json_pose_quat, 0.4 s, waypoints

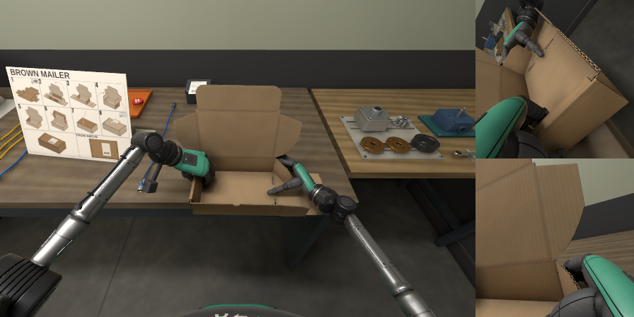R 499 -116 24, 28 84 -46, 91 -8 40, 96, tips 31 -11 122, 21 95 126, 4 106 125, -13 107 122, -28 104 102. L 480 123 26, 25 6 -97, -1 100 6, 9, tips 16 -36 123, 21 -60 124, 4 -60 124, -13 -61 122, -27 -62 109. Base. Head 0 46. Camera 93 0 552, 68 0 -74, 0 -100 0
{"right": {"position": [0.499, -0.116, 0.024], "rotation": [0.198, -0.559, -0.648, -0.478], "gripper": 0.096, "thumb": [0.031, -0.011, 0.122], "index": [0.021, 0.095, 0.126], "middle": [0.004, 0.106, 0.125], "ring": [-0.013, 0.107, 0.122], "little": [-0.028, 0.104, 0.102]}, "left": {"position": [0.480, 0.123, 0.026], "rotation": [0.125, -0.003, 0.992, 0.029], "gripper": 0.009, "thumb": [0.016, -0.036, 0.123], "index": [0.021, -0.060, 0.124], "middle": [0.004, -0.060, 0.124], "ring": [-0.013, -0.061, 0.122], "little": [-0.027, -0.062, 0.109]}, "base": [0.000, 0.000, 0.000], "head": [-0.001, 0.799]}

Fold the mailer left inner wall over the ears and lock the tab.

{"right": {"position": [0.498, -0.114, 0.018], "rotation": [0.188, -0.554, -0.655, -0.478], "thumb": [0.013, -0.013, 0.121], "index": [0.022, 0.092, 0.127]}, "left": {"position": [0.482, 0.125, 0.029], "rotation": [0.125, -0.004, 0.992, 0.029], "gripper": 0.000, "thumb": [0.019, -0.065, 0.109], "index": [0.020, -0.046, 0.119], "middle": [0.005, -0.051, 0.120], "ring": [-0.012, -0.055, 0.120], "little": [-0.027, -0.060, 0.109]}}
